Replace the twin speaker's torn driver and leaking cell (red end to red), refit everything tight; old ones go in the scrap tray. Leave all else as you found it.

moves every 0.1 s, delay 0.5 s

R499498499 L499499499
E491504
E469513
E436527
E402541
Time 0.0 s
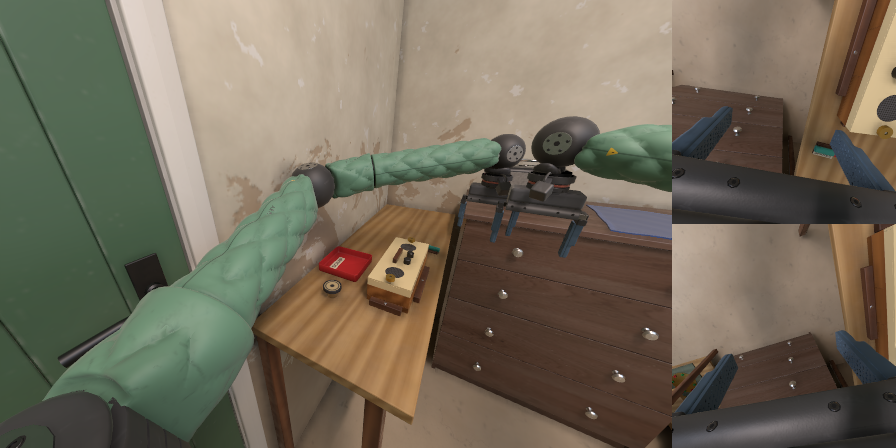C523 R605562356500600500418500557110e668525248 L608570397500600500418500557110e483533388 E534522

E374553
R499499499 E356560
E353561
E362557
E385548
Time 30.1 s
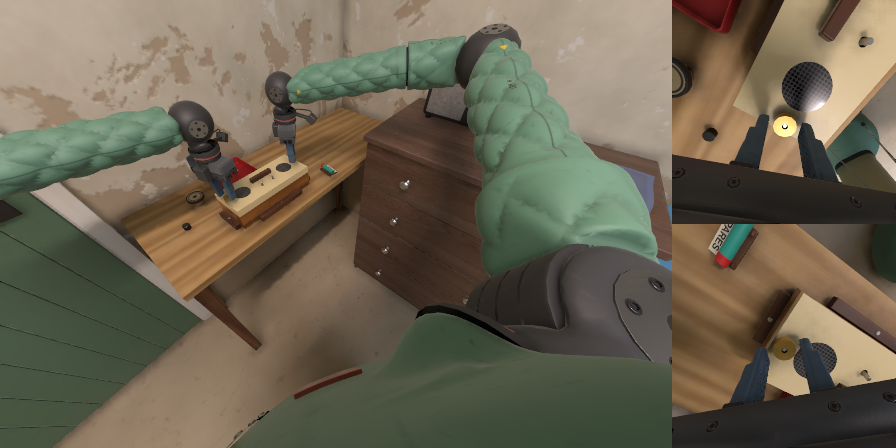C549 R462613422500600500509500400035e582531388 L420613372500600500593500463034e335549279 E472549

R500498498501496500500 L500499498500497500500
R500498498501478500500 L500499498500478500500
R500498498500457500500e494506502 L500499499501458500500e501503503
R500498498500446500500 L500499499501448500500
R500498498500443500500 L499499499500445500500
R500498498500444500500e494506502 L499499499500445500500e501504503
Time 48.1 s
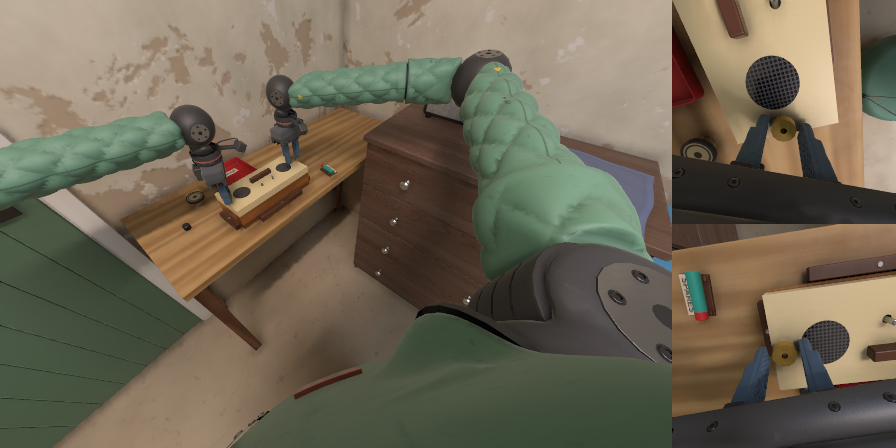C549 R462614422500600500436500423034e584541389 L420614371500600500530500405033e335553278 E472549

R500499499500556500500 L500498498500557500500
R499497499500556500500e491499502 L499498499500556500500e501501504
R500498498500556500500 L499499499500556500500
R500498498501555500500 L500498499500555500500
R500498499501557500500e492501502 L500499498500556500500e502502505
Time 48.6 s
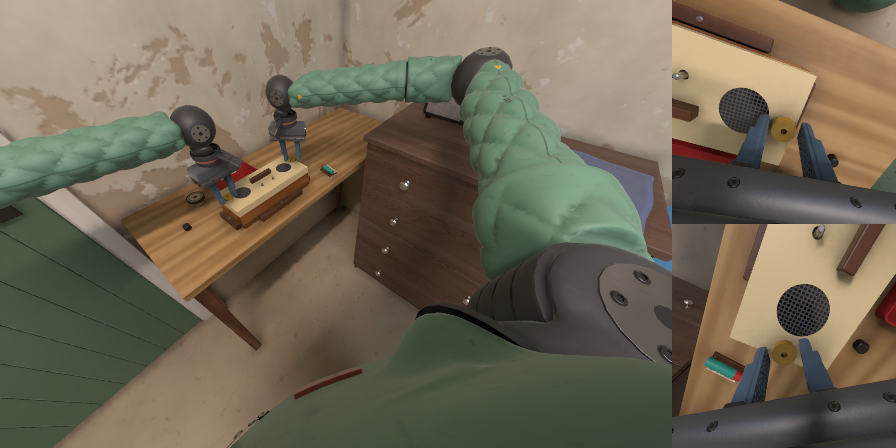C549 R462614422500600500401500513034e583540389 L420615372500600500436500423033e335552278 E472549

R499498499500556500500 L500499498500555500500
R500498499500556500500 L500498499500556500500
R500499498500555500500e492500502 L500499499500556500500e502502505
R500498499500556500500 L500498499500556500500
R499498499500556500500 L499498498500556500500
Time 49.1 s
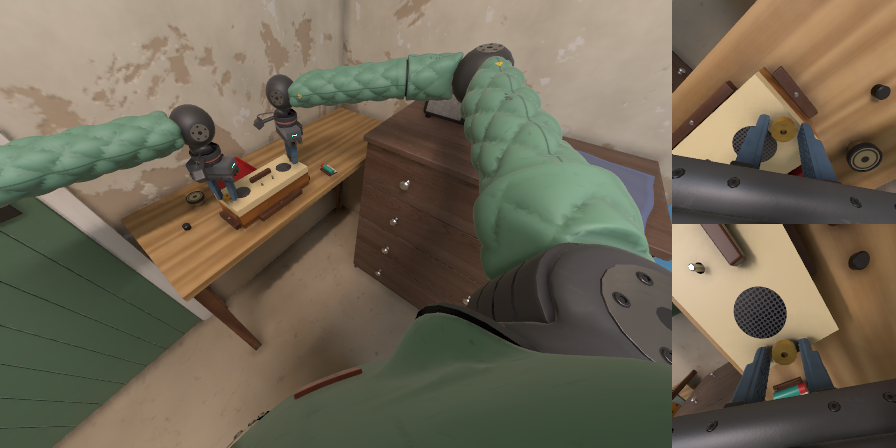C549 R462614422500600500459500591034e583539389 L420614372500600500401500514033e335552278 E472549

R500499498500556500500e491501502 L499499498500556500500e501503504
R500498498500556500500 L500499499500556500500
R500497499501556500500 L500498499500556500500e503501504
R500498499500556499500 L500499499500556500500
R499498498500555500500e491499502 L499498499501555500500e502502503
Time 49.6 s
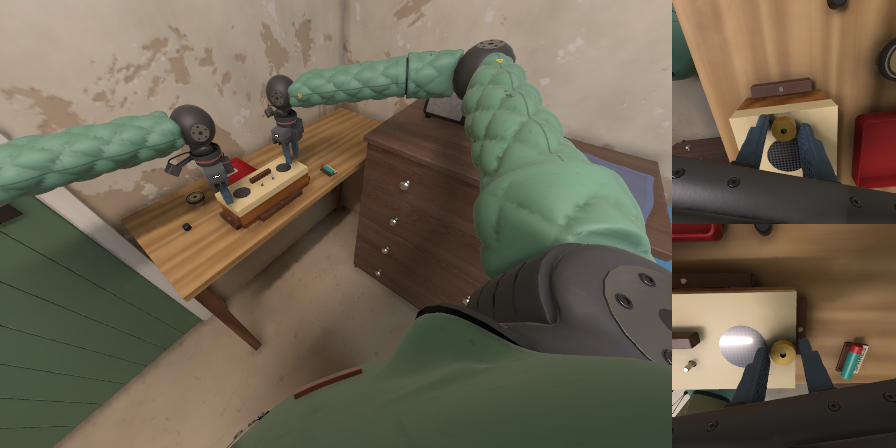C549 R462614422500600500555500583034e583537388 L420614371500600500459500591033e335551278 E472549

R499499498500556500500 L500499498500556500500
R500498499500557500500 L500498498500557500500
R500498499500556500500e490499502 L500499499500556500500e502503503
R500498499500556500500 L499499499500556500500
R499498498500547500500 L500498499500547500500
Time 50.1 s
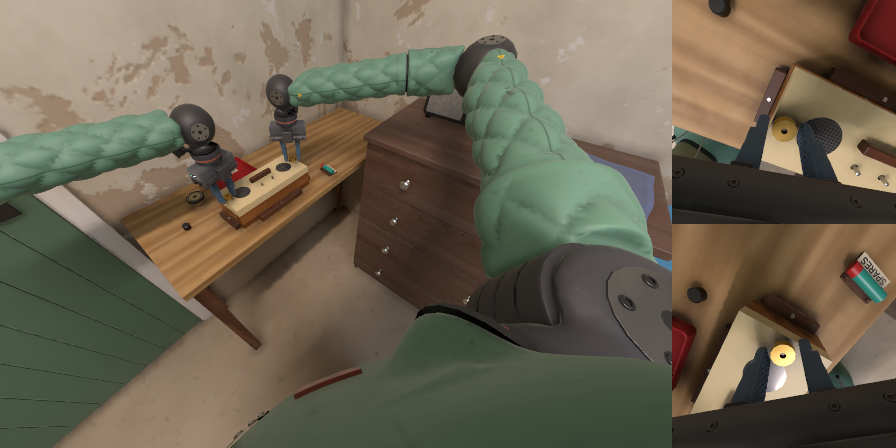C549 R462614422500600500600500498034e583535388 L420614372500600500555500583033e335550279 E472549

R500499499500535500467 L500499498500535500467e502503503
R500498499500519499500 L500499499500519500500
R500498499500508500500 L500499499500508500500
R499498498500502500500
hold
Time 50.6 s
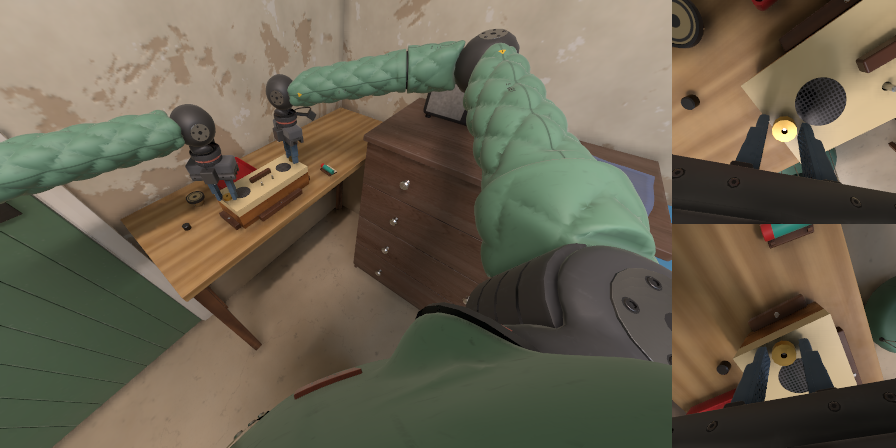C549 R462614422500600500552500414034e582533388 L420614371499600500600501497033e335550279 E472549

R499498498500486500500 L500498499500486500500
R499498498500464500500 L500498499501465499500e501505503
R500498499500449500500e493505502 L500498499501450500500
R500498499500444500500 L500498499500445500500
R500498499500443500500 L499498499500444500500e501504503
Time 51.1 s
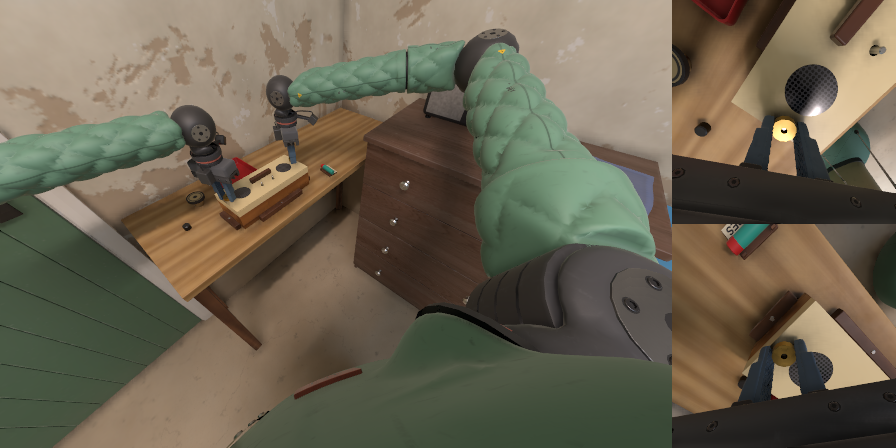C549 R462614422500600500529500404024e582533388 L420614371499600500596501473023e335550279 E472549

R500498499500443500500 L499498499501444500500
R500498498500444500500 L499498499501445500500e502503503
R500498498500444500500 L499498498500445500500
R500498498500444500500e494506502 L499498498500445500500e502503503
R500498499500444500500 L499498498500445500500
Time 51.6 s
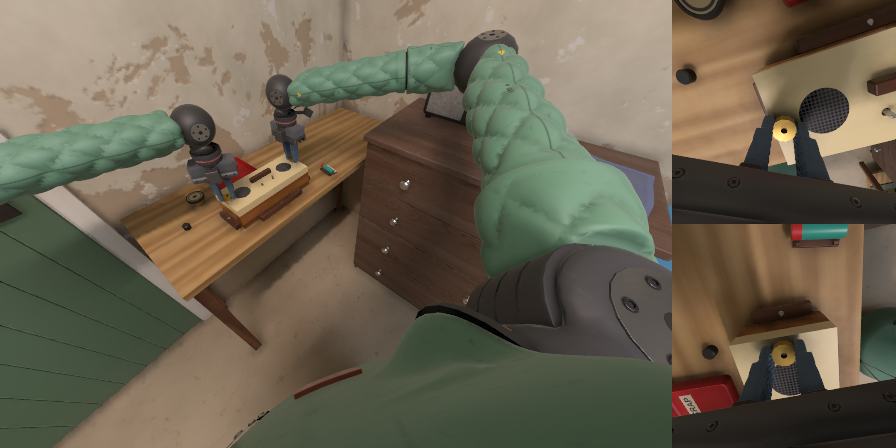C549 R462614422500600500586500448023e582533388 L420614371500600500590500543023e335550279 E472549

R500498499500445500500 L499498498500446500500
R500498499500444500500e494506502 L499498498500445500500e501504504
R501498499500444500500 L499498498500445500500
R501498499500444500500 L499498498500445500500
R500498499500444500500e494507502 L499498497500445500500e501504503
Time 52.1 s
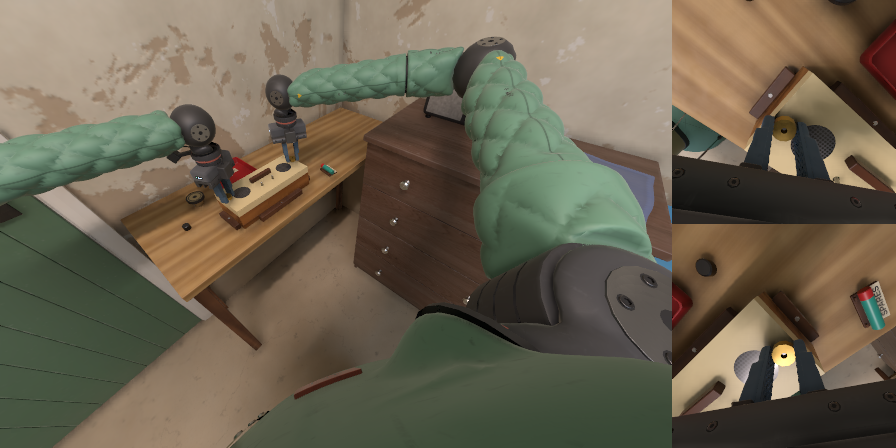C549 R462614422500600500589500546023e583536388 L420614371500600500513500599023e335550278 E472549

R500498499500444500500 L499498497500445500500
R500498499500445500500 L499498497500445500500
R501498499500444500500e494506502 L499498498500445501500e501503504
R501498499500444500500 L499498498500445501500
R501498499500444500500 L500498498500445500500e502502503
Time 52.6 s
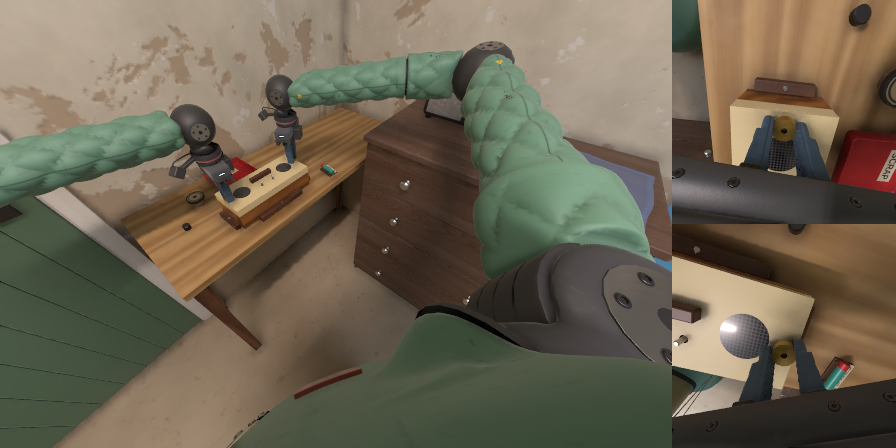C549 R462614422500600500508500600023e583538388 L420614372500600500424500565023e335551278 E472549

R500498499500443500500 L499498498500444500500
R500498499500444500500e493504502 L500498498500445500500
R500498499500445500500 L500498498500446500500
R500498499500444500500 L500498498500445500500
R500498499500444500500e492507502 L500498498500445500500e503504502
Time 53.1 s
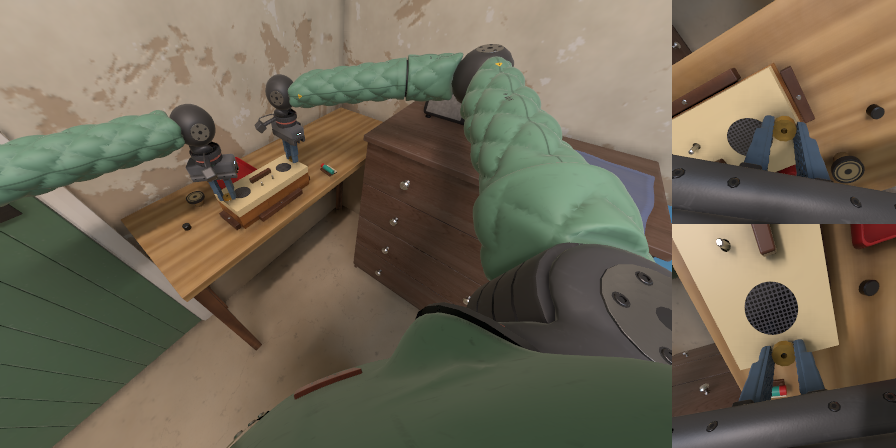C549 R462614422500600500420500560023e584539388 L420614372500600500404500472023e335551278 E472549

R500498499500443500500 L500498498500444500500
R500498499500447500500 L500498498500448500500
R500498499500460500500e492503502 L500498498500461500500e503502503
R500498499500475500510 L500498499500476500510
R500498499501488500500 L500498499500488500500
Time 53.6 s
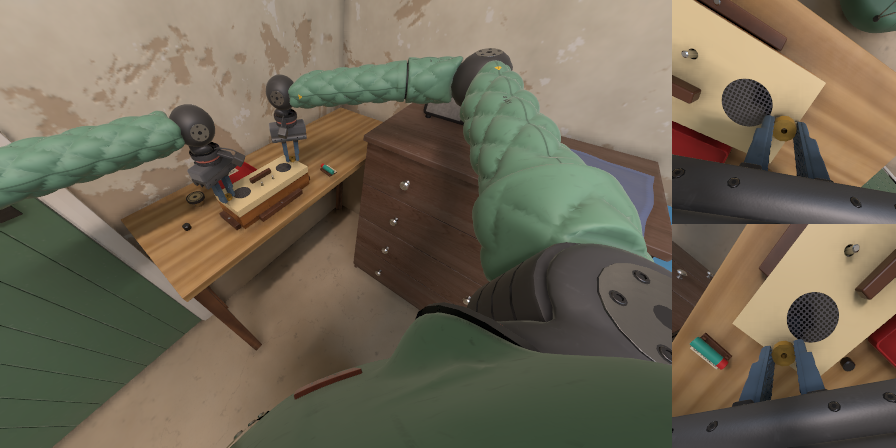C549 R462614422500600500406500465023e584541389 L420614372500600500471500404023e335552278 E472549

hold
R500498499500499500500
hold
hold
R499498498500524500500 L499499498500523500500
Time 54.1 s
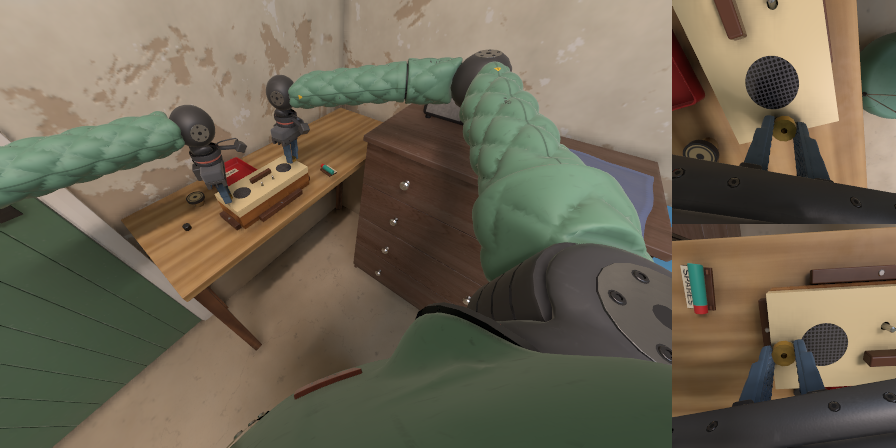C549 R462614422500600500452500412027e584541389 L420614372500600500539500408023e335552278 E472549

R499498498500547500500 L500499498500546500500
R500498499500556500500e492500502 L500499499500555500500e502502505
R500498499500556500500 L500499499500556500500
R500498499500558500500 L500498499500558500500
R500499498500557500500e491501502 L500498498500557500500e503501502
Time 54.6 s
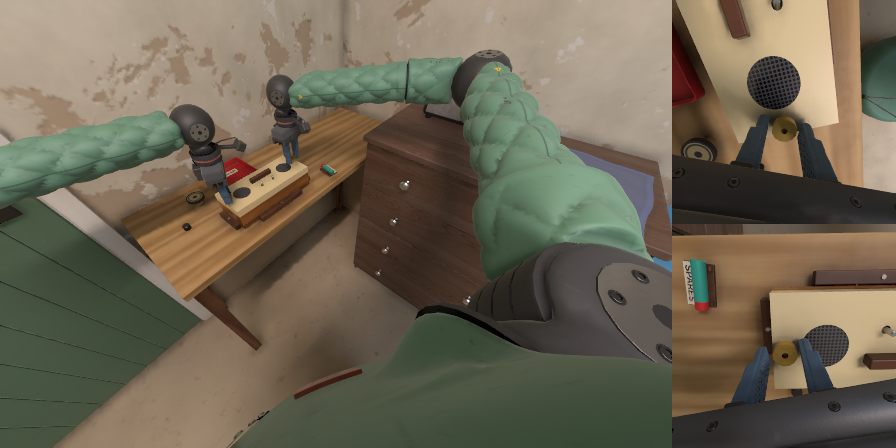C549 R462614422500600500451500413033e584541389 L420614372500600500537500407033e335552278 E472549

R500498498500557500500 L499498499500557500500
R499498498500557500500 L499498499500557500500
R500499499500557500500e491501502 L500499498500558500500e503503502
R500499499500558500500 L500499498500558500500
R500497499500557500500 L500498499500557500500e502501503
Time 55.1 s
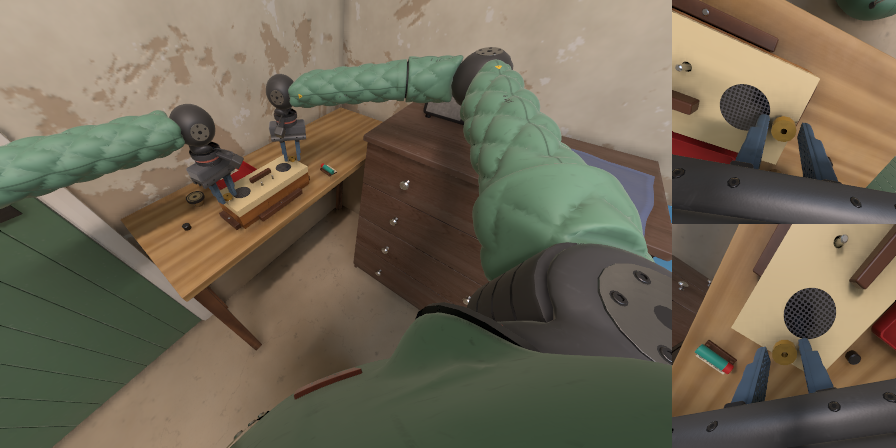C549 R462614422500600500400500496033e584540389 L420614372500600500442500419033e335552278 E472549

R499497498500556500500 L500499499500556500500
R499498499500556500500e491500502 L500498499500556500500e503501504
R500499499500557500500 L500499498500557500500
R500498499500557500500 L500498499500557500500
R500498498500557499500e491500502 L499499499500557500500e502502503
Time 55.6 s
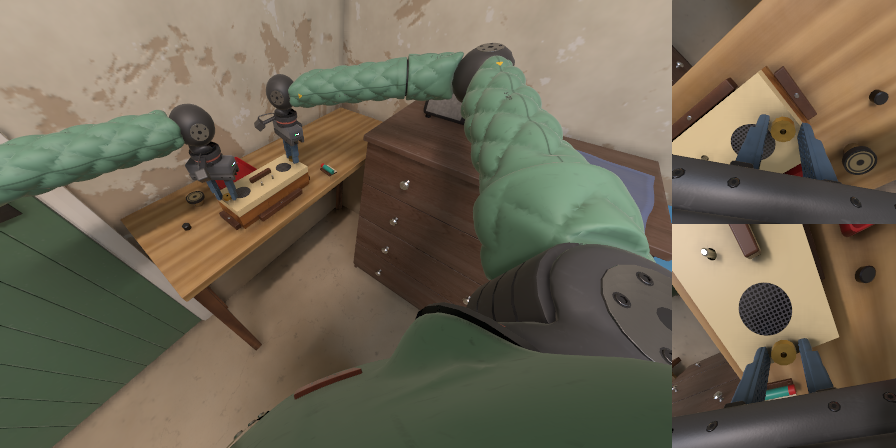C549 R462614422500600500446500584033e584538389 L420614371500600500400500509033e335551278 E472549

R500498498500557499500 L499499499500557500500
R499498498501557500500 L499498498500557500500
R499499498501557500500e492501502 L500499498500557500500e501503503
R500498499500557500500 L500498499500557500500
R500498499500558500500e491499502 L500498499500558500500e503501504
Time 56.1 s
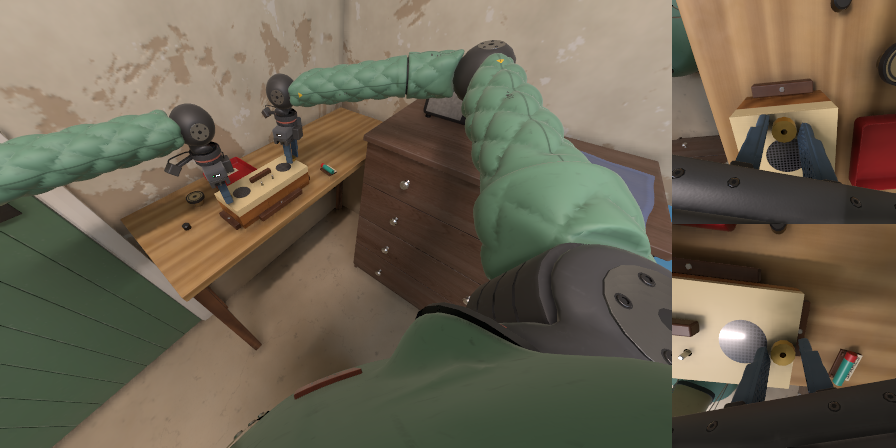C549 R462614422500600500544501590033e583537388 L420614371500600500457500590033e335551278 E472549

R500498499500555500500 L500499499500555500500
R499498499500543500500 L500499499500543500500
R500498499500529500467 L500499498500529500467
R500498498500515500500 L500499499500515500500
R500498498e491500502
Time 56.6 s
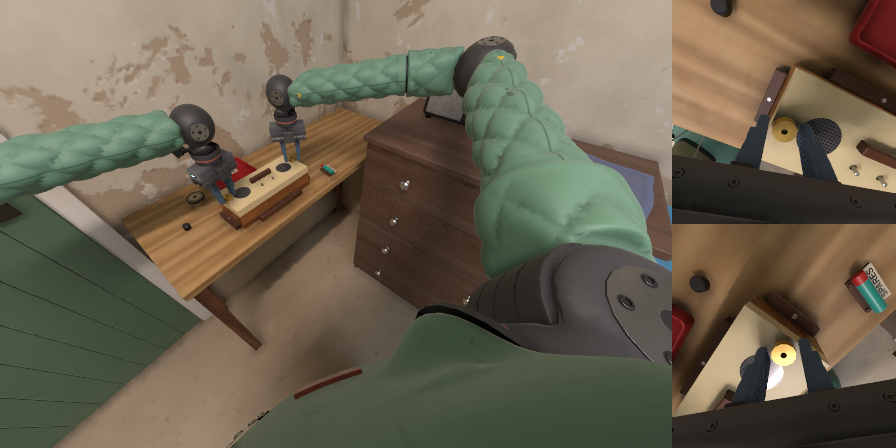C549 R462614422500600500600500509033e583536388 L420614371500600500555501583033e335550278 E472549

hold
L499498498
hold
R500498498500496500500 L500498498501496500500e501501502
R500498498500479500500 L500498498501477500500e502501503
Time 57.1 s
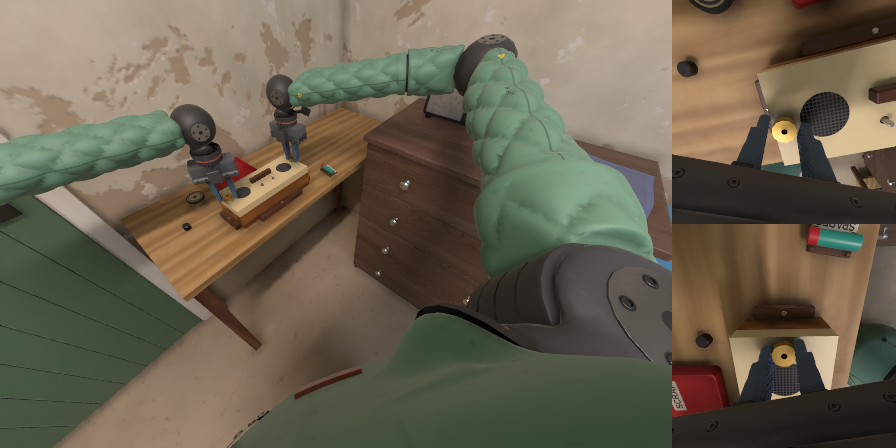C549 R462614422500600500588500453023e583535388 L420614372499600500592501540023e335550279 E472549

R500498498500460500500 L500498498500457500500
R500498498500449500500 L500498498500446500500e501504503
R500498499500447500500 L500498498501445500500
R500498499500447500500e494506502 L500498498500446500500e502504503
R500498499500447500500 L500498498500445500500
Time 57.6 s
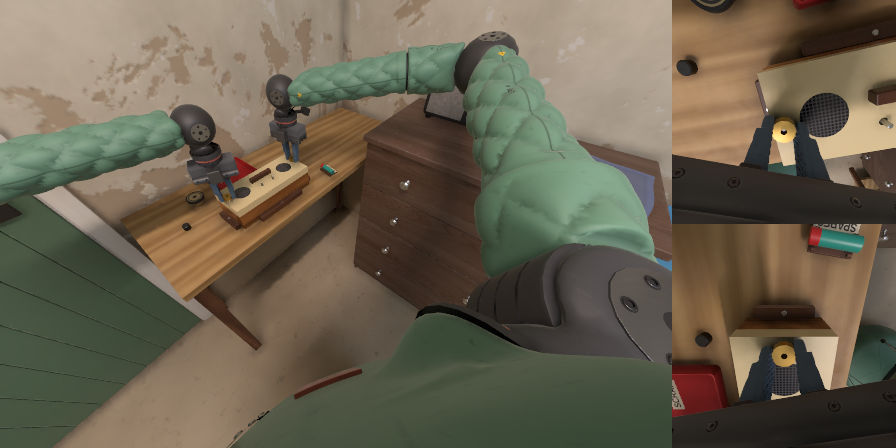C549 R462614422500600500591500458023e583534388 L420614371499600500589501545023e335550278 E472549

R500498499500447500500 L500498499501445500500e502504503
R500498499500446500500 L500498499501443500500
R500498499500446500500e493505502 L499498499501443500500e502503502
R500498499500448500500 L499498499501445500500
R501498499500447500500 L499498499501444500500e503504504
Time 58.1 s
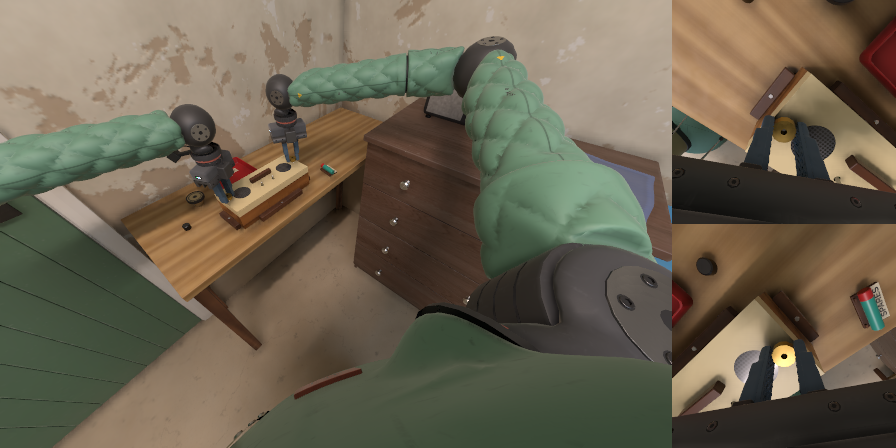C549 R462614422500600500589500546023e583536388 L420614371499600500515500599023e335550278 E472549

R501498499500448500500 L500498499501445500500
R501498499500447500500 L500498499501444500500e503504504
R500498500500447500500 L499498499501444500500
R500498500500446500500e493504502 L499498499501444500500e502503503
R500498500500447500500 L499498499500445500500
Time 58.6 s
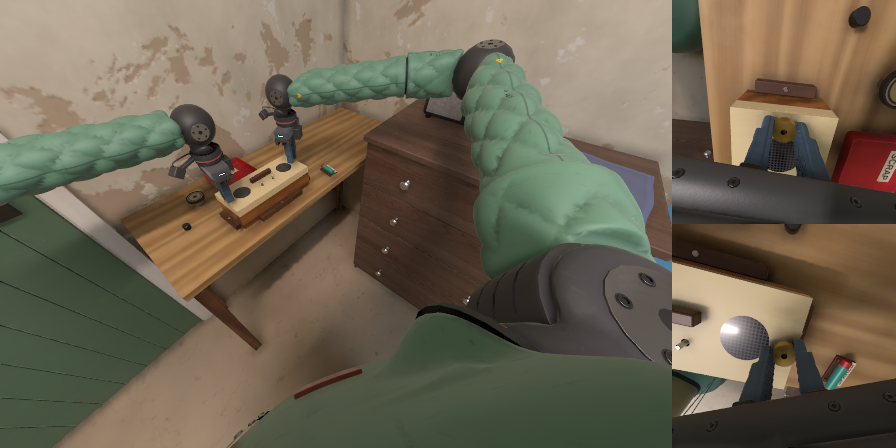C549 R462614422500600500513500599023e583537389 L420614371500600500424500565023e335551279 E472549

R500498500500447500500 L499498499500445500500
R500498500500447500500e494506502 L499498498500444500500e501504503
R500498500500448500500 L500498498500445500500
R500498500500448500500 L499498498500445501500
R500498499501449500500e493505502 L499499498500446501500e502503503
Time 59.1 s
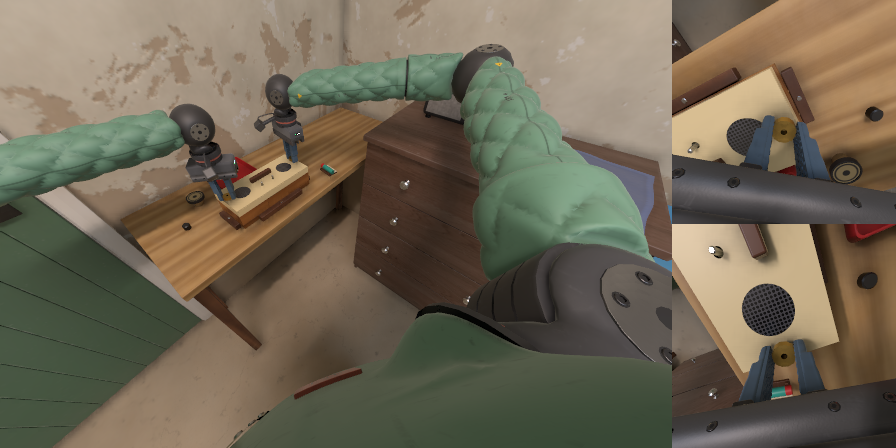C549 R462614422500600500426500568023e583539389 L420614372500600500404500471023e335551279 E472549

R500498499501459500500 L499499498500457500500
R500498499500472500500 L499498498500471500500
R499496499500486500500 L499497498500486500500
R499494499 L499495498
hold
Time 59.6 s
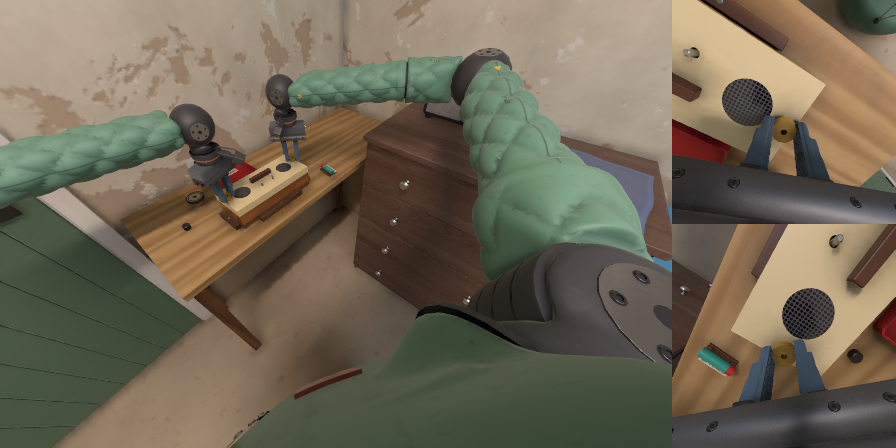C549 R462614422500600499402500479023e583541389 L420614372500600500473500404023e335552278 E472549

hold
R500498499
hold
R500497499 L500497498
R500494499 L500493498
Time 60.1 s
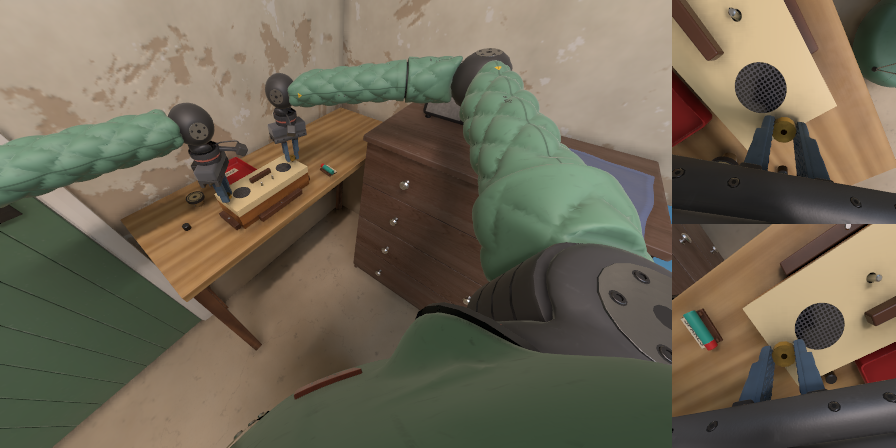C549 R462613422500600500415500447023e584541389 L420613371500600500509500400023e335552278 E472549

R500489500 L499489496
R501486505 L497488489
R503487512 L496490479
R506499524 L493503466e487503480
R509512534 L489517455
R510525537e487514504 L488529453
R509531535e486516504 L489534455
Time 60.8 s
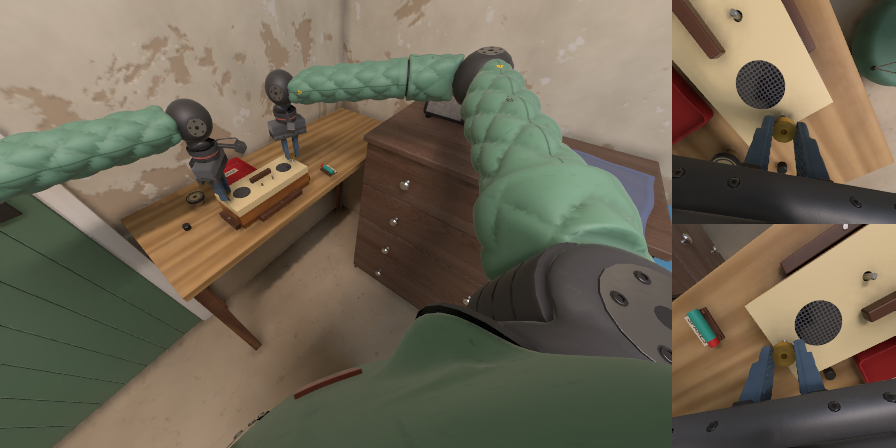C549 R462610422500600500415500447023e584540388 L420611371500600500509500400023e335551278 E472549

R507536529e485519504 L491536460
R505538521 L493536466
R504531512 L496528479
R502523506 L498520489
R501514502 L500512496
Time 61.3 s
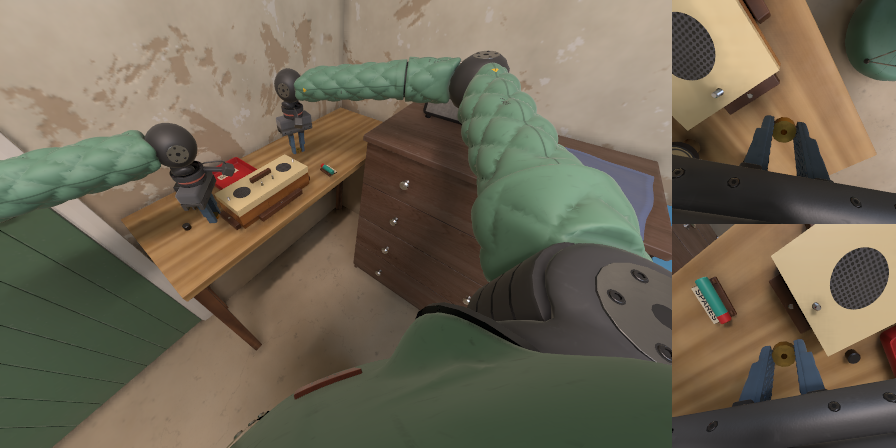C549 R466616438500600499415500447023e583542389 L415618352500600500508500400023e327553265 E472549

R500510499500500500512 L500508498500500500512
R500505498 L500503499
hold
hold
hold
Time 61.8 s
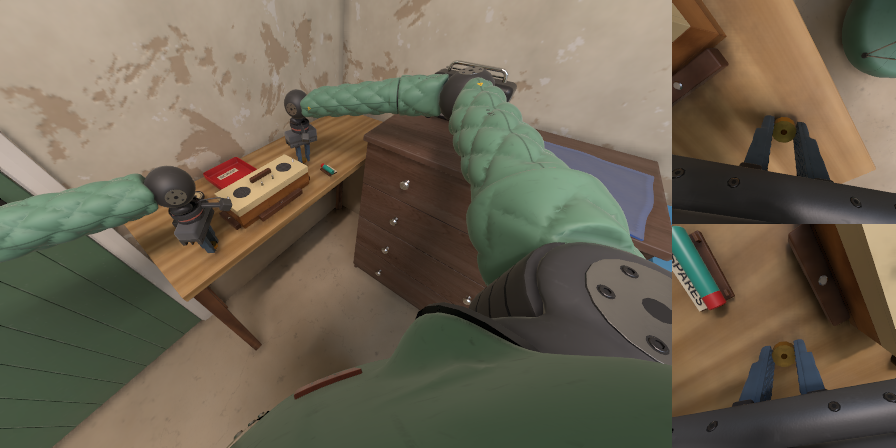C549 R469632447500600500415500447023e580549390 L413633340500600500508500400023e322561254 E472549

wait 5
R500491499
R500482499501500500493
R498469497501502500500
R496459492500505500500
R492454485500510500500e492481501 L500498499
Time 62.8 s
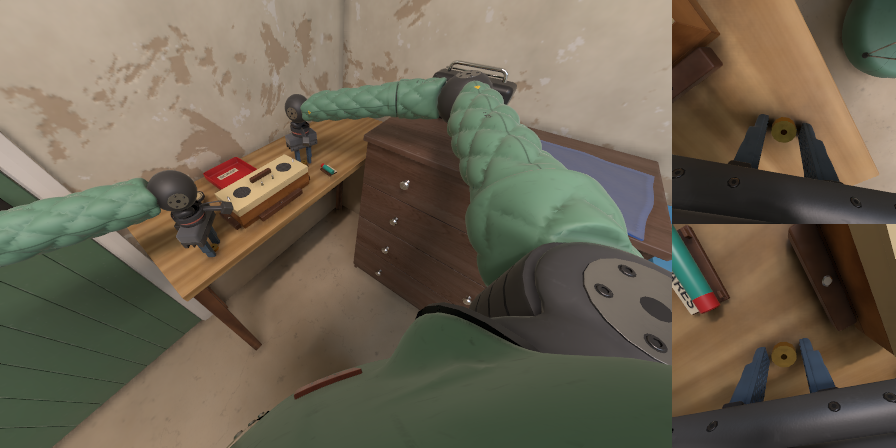C549 R469635446500600500415500447035e580551390 L413635340500600500508500400035e322563254 E472549

R487455478500516500500 Le502500504
R482464471500521500500
R479472467500524500500 L500499499
R478480464499526500500
R476485462499528500500
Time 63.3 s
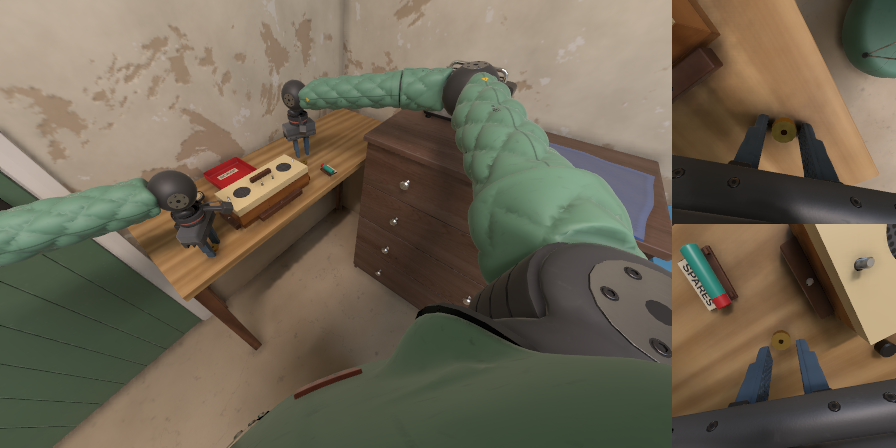C549 R467621445500600500413500451028e581546390 L413635340500600500508500400035e322563254 E472549

R476490461500529500500
R476493461500529500500
R476497461500529500500
R476500460500529500500e475497503
R477502462500528500500e474498503
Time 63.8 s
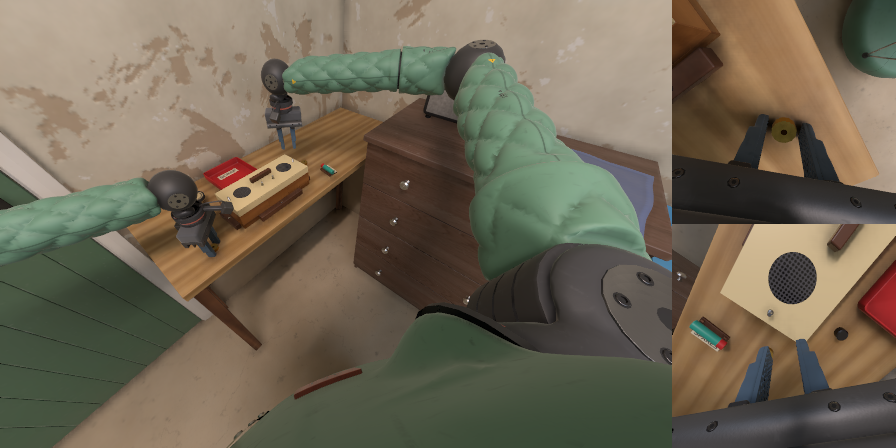C549 R458606429500600500400500490028e579537390 L413635340500600500508500400035e322562255 E472549

R478502465500526500500e474501503
R483502473499520500500e480502502
R490502482499513501500
R496500490500507501500
hold
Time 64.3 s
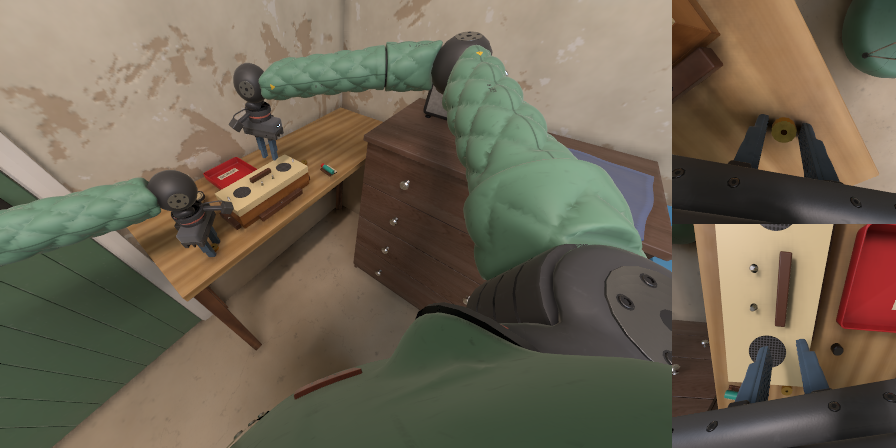C549 R445605410500600501409500541028e571534391 L413635340500600500508500400035e322562255 E472549

hold
hold
hold
hold
R501499500
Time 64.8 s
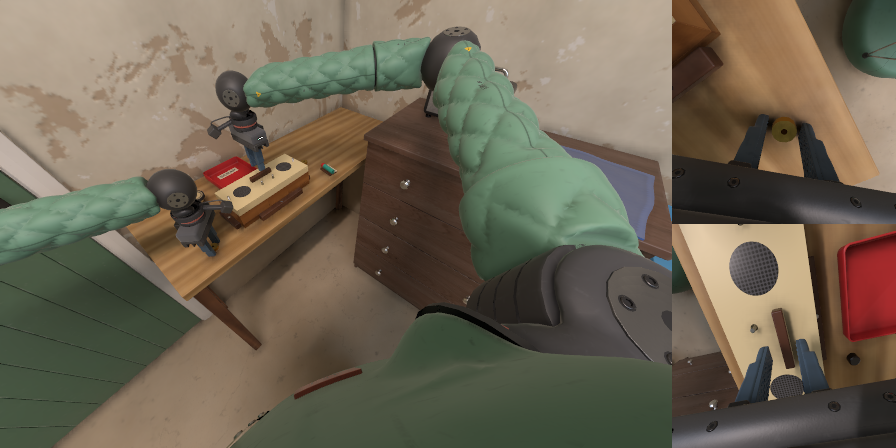C549 R439606399500600500423500564028e564532391 L413634340500600500508500400035e322562255 E472549

hold
R501499500
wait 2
R500507499
R500515499
R500519500
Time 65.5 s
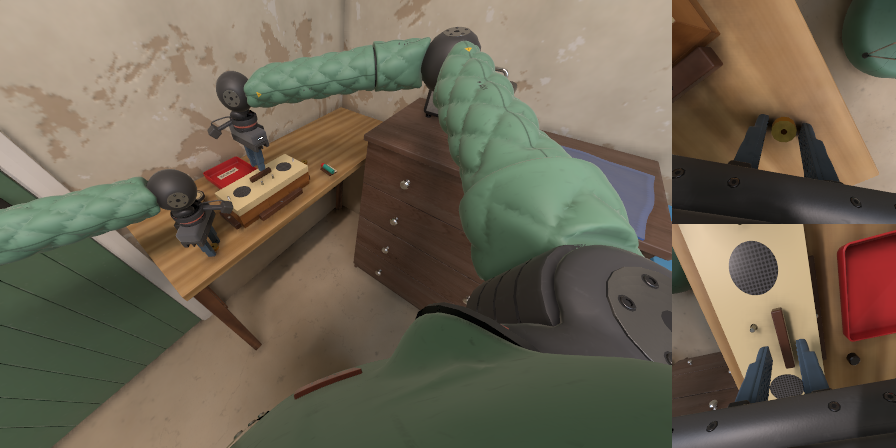C549 R439606400500600500423500564028e564532391 L413634340500600500508500400035e322562255 E472549

R500517500
R500510499
hold
hold
R501498499500500500472
R501499499
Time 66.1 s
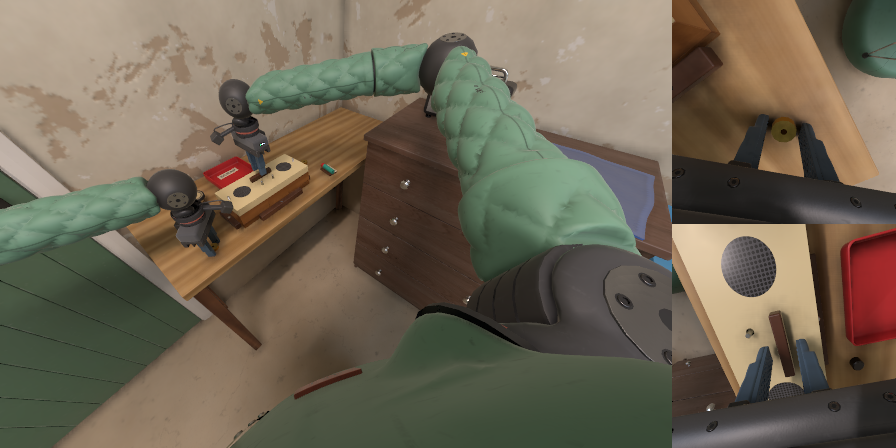C549 R439611400500600500423500564028e564535392 L413634340500600500508500400035e322562255 E472549

hold
hold
hold
hold
R500497499
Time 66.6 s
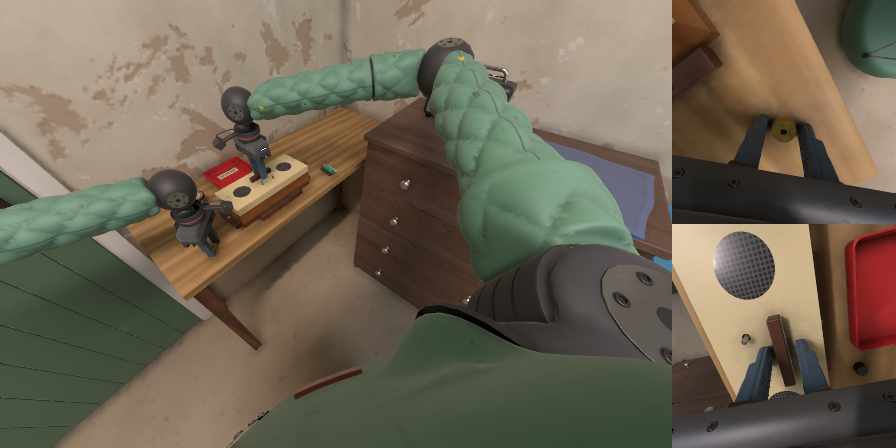C549 R439614400500600500423500564028e563537392 L413634340500600500508500400035e322562255 E472549

R500492499
R500485499 L501497499
R501475499 L501491499
R501468502 L501483500
R505468513e498488499 L503469505500502500500e503485509
R509471526 L507457513500505500500
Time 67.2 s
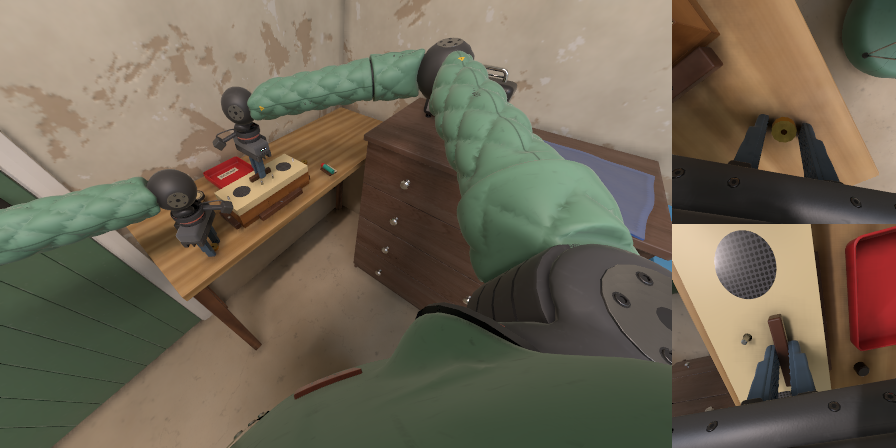C549 R439614400500600500423500564013e563537392 L413634340500600500508500400035e322562255 E472549

R513480541 L513455526500510500500
R516491550 L518461536500514501500
R517498555 L521470544500517501500
R517500555 L523476548500518500500e527490547
R517502553 L524483549500519500500e529493545
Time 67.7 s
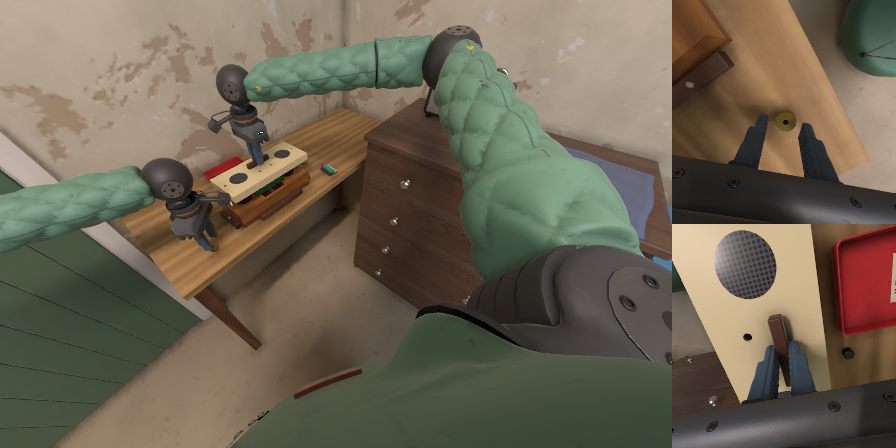C549 R440602403500600500423500564013e565532391 L414626342500600500507500400035e323559255 E472549

R516503553 L524486549501520500500e532496545
R516506553 L524491549501520500500e534500544
R516506553 L523492550501520500500
R515509552 L523497549500519500500
R515511552 L522499547500518500500
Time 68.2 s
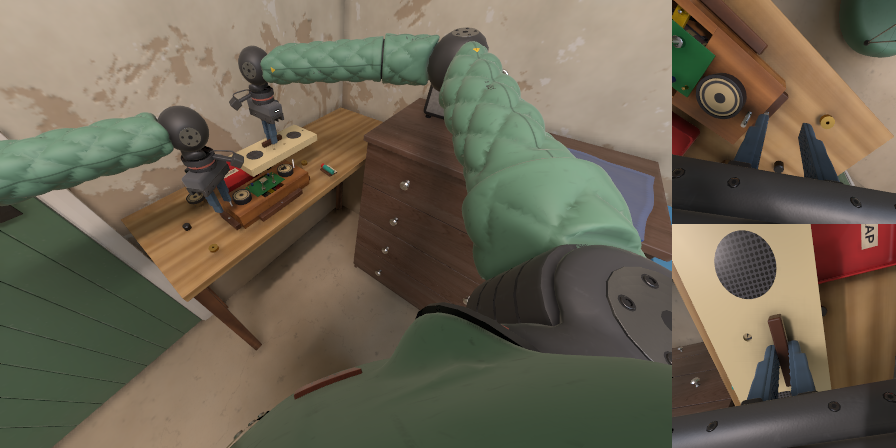C549 R447600430500600499423500564013e568533390 L424610362500600499479499402035e331550273 E472549

R514513552 L517501536501514500500
R515515550 L510502523501510500500
R514516549 L504502511
R514519548 L501500502
R513525546 L500499498501500500500
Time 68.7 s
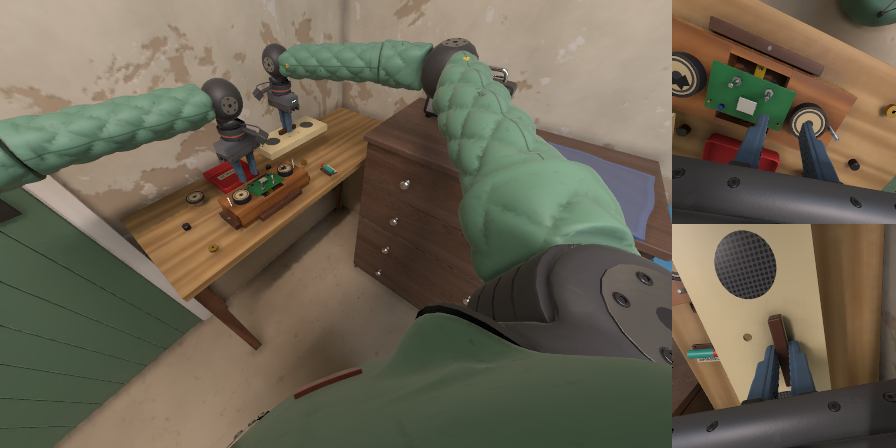C549 R456604458500600499423500564013e565537391 L436606389500600499446499416035e348547294 E472549

R512528540
R509528529
R506525517 L500498499
R502518506
R501512499501500500516
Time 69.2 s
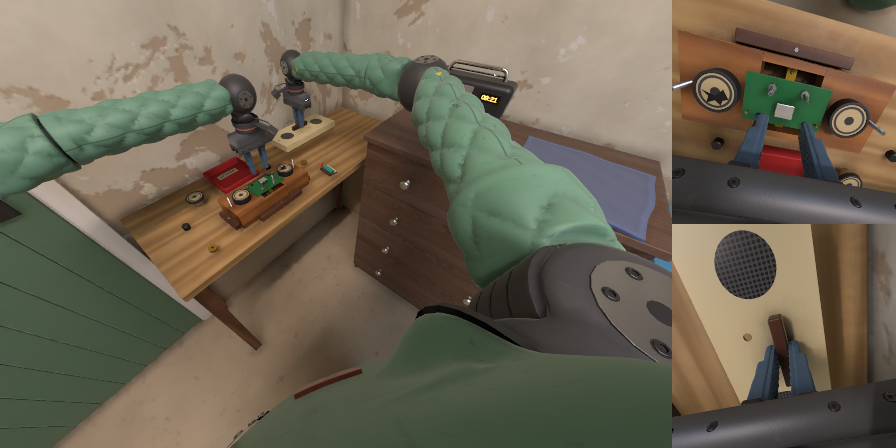C549 R464614485500600499423500564013e553544392 L440607397499600499436499423035e357549302 E472549

hold
R500500497
R499499498
hold
hold
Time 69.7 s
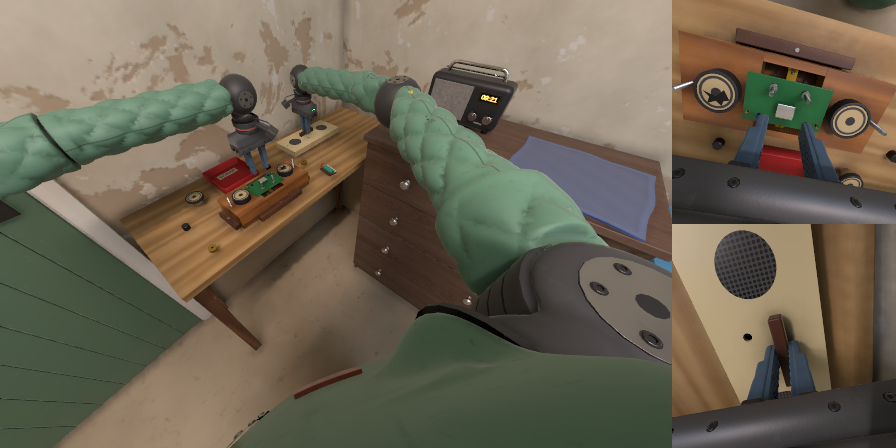C549 R467628496500600500423500564013e540554391 L440607397499600500436499423035e357549302 E472549

hold
hold
hold
hold
L499498498
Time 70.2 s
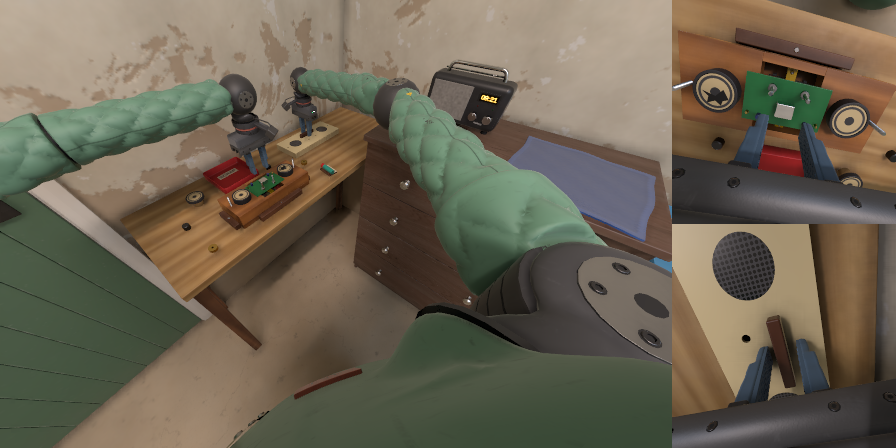C549 R467629496500600500423500564029e540555391 L440607398499600500436499423035e357549302 E472549

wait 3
L500505499e503507503
L500513498e504509504
L500520498
L500523498
L500520499
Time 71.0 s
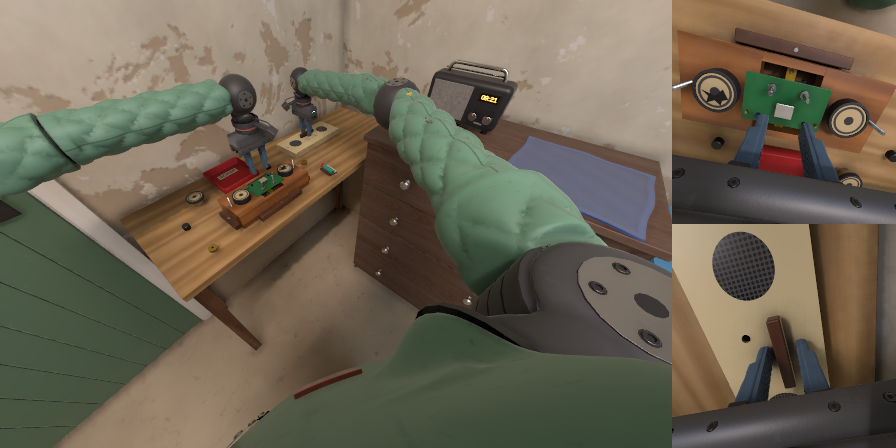C549 R467629496500600500423500564029e540555391 L440607397499600500436499423035e357549302 E472549

L499515499500500500465
L500507499
hold
L500498498
hold
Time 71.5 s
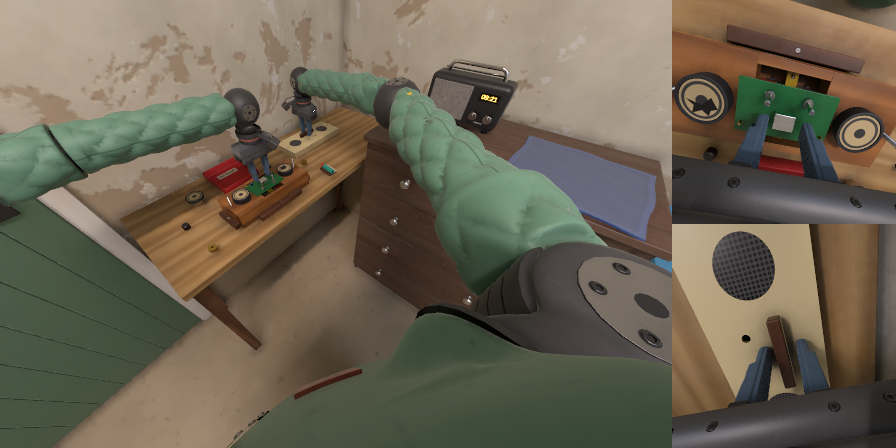C549 R467629496500600500423500564029e540555391 L440616397499600500436499423035e357552302 E472549

hold
L500497499
L500489499
R500496497 L499480498
R500489497 L492471491e495489496
